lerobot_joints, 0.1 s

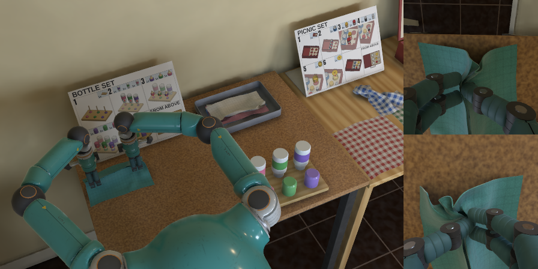R joints 121 30 -81 63 -83 89 63, 591 11 54, 0 -1 -100, -100 8 0, 0, tips 0 -5 141, 12 5 143, -12 4 144. L joints 122 57 -92 80 -75 81 43, 599 172 55, 0 0 -100, 100 -7 0, 0, tips 0 -1 142, 12 -18 145, -12 -15 145. Torso joints 372. Base. Camera -559 194 1405, 63 -26 -73, -43 -90 -6
{"right_j1.pos": 121.1, "right_j2.pos": 30.4, "right_j3.pos": -80.7, "right_j4.pos": 63.2, "right_j5.pos": -82.8, "right_j6.pos": 88.6, "right_j7.pos": 63.2, "right_grip.pos": 0, "right_thumb_x.pos": 0.0, "right_thumb_y.pos": -5.5, "right_thumb_z.pos": 140.7, "right_index_x.pos": 11.5, "right_index_y.pos": 4.9, "right_index_z.pos": 143.4, "right_middle_x.pos": -11.5, "right_middle_y.pos": 4.4, "right_middle_z.pos": 144.0, "left_j1.pos": 122.4, "left_j2.pos": 57.3, "left_j3.pos": -92.4, "left_j4.pos": 79.9, "left_j5.pos": -75.3, "left_j6.pos": 80.8, "left_j7.pos": 42.7, "left_grip.pos": 0, "left_thumb_x.pos": 0.0, "left_thumb_y.pos": -1.4, "left_thumb_z.pos": 142.5, "left_index_x.pos": 11.5, "left_index_y.pos": -17.6, "left_index_z.pos": 145.4, "left_middle_x.pos": -11.5, "left_middle_y.pos": -15.4, "left_middle_z.pos": 145.0, "t1.pos": 371.7, "forward.pos": 0.0, "left.pos": 0.0, "turn_left.pos": 0.0}

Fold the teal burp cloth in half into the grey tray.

{"right_j1.pos": 122.4, "right_j2.pos": 31.0, "right_j3.pos": -80.2, "right_j4.pos": 63.4, "right_j5.pos": -82.0, "right_j6.pos": 90.0, "right_j7.pos": 63.1, "right_grip.pos": 0, "right_thumb_x.pos": 0.0, "right_thumb_y.pos": 15.5, "right_thumb_z.pos": 128.6, "right_index_x.pos": 11.5, "right_index_y.pos": -11.9, "right_index_z.pos": 134.2, "right_middle_x.pos": -11.5, "right_middle_y.pos": -14.6, "right_middle_z.pos": 133.6, "left_j1.pos": 123.7, "left_j2.pos": 57.4, "left_j3.pos": -91.7, "left_j4.pos": 79.3, "left_j5.pos": -74.5, "left_j6.pos": 82.7, "left_j7.pos": 42.4, "left_grip.pos": 0, "left_thumb_x.pos": 0.0, "left_thumb_y.pos": -26.1, "left_thumb_z.pos": 124.0, "left_index_x.pos": 11.5, "left_index_y.pos": 5.7, "left_index_z.pos": 135.5, "left_middle_x.pos": -11.5, "left_middle_y.pos": 6.4, "left_middle_z.pos": 135.3, "t1.pos": 371.8, "forward.pos": 0.0, "left.pos": -0.2, "turn_left.pos": 0.0}
